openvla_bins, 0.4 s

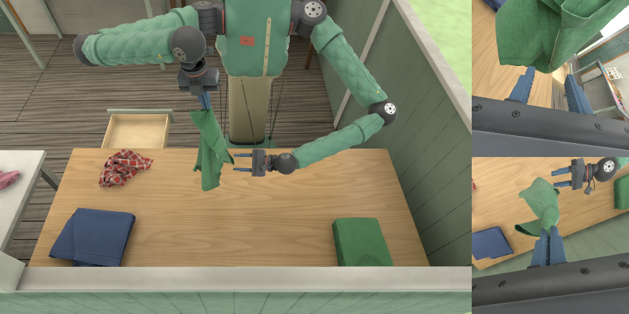R -91 -162 913, 13 57 81, 98 3 -18, 2. L 3 22 1260, -95 -2 31, 3 -100 2, 46. Base. Camera 2116, 1 -57 -82

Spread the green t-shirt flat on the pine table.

127 128 128 128 128 128 0 119 129 131 128 128 128 100 128 128 128
